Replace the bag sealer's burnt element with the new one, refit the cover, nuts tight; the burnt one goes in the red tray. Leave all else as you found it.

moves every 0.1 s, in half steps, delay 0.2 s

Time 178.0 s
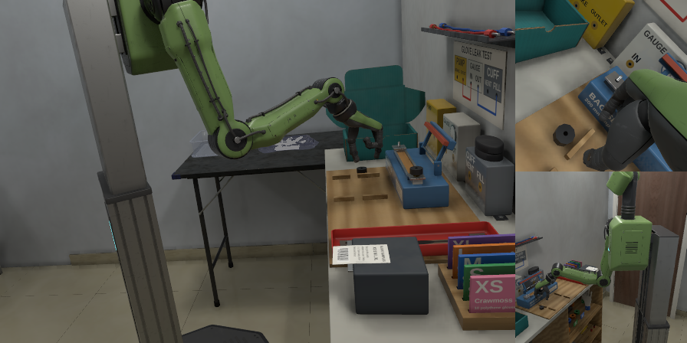C518 R563598549500600499597500525027t515518625i515576626m506544574r490540566e475565511

R494508519
R498502507500498500500
hold
hold
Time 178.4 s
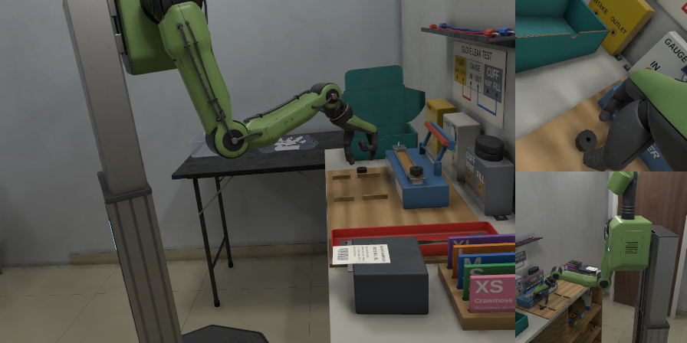C518 R561600553500600500595500530027t515518625i515576626m506544574r490540566e474565514

R500516500
R500532500
R499540498500500500500
R500532500
R500520500
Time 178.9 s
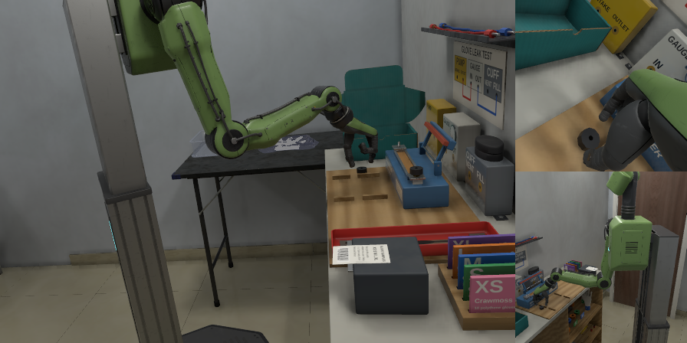C518 R562604553500600500595500530027t515518625i515576626m506544574r490540566e473565514

hold
hold
hold
Rt500506500i500494500
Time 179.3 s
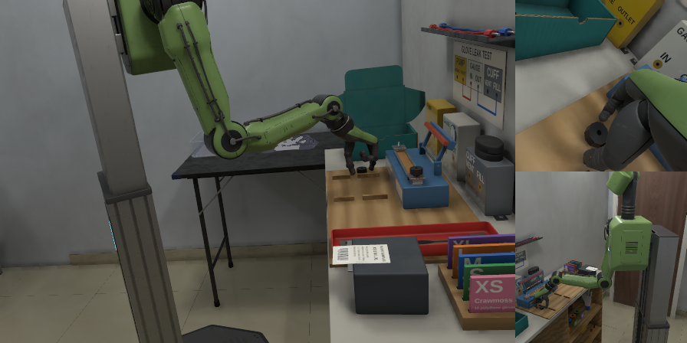C518 R562608553500600500595500530027t515518625i515576626m506544574r490540566e473565514

hold
Rt500506500i500494500
Rt500505500i500494500
Rt500505500i500494500
Rt500505500i500494500
